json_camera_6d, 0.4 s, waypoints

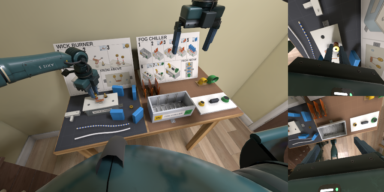R 166 -170 402, 0 68 74, 98 -15 14, 110. L -258 -10 586, 0 67 74, 27 -71 65, 20. Base. Camera 529, 0 -67 -74
{"right": {"position": [0.166, -0.170, 0.402], "rotation": [-0.208, -0.720, 0.663, 0.978, -0.153, 0.141], "gripper": 0.110}, "left": {"position": [-0.258, -0.010, 0.586], "rotation": [-0.963, -0.201, 0.179, 0.269, -0.714, 0.646], "gripper": 0.020}, "base": [0.000, 0.000, 0.000]}

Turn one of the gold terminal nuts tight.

{"right": {"position": [0.166, -0.170, 0.401], "rotation": [-0.208, -0.720, 0.662, 0.978, -0.153, 0.141], "gripper": 0.110}, "left": {"position": [-0.259, -0.011, 0.585], "rotation": [-0.398, -0.681, 0.615, 0.918, -0.294, 0.267], "gripper": 0.010}, "base": [0.000, 0.000, 0.000]}
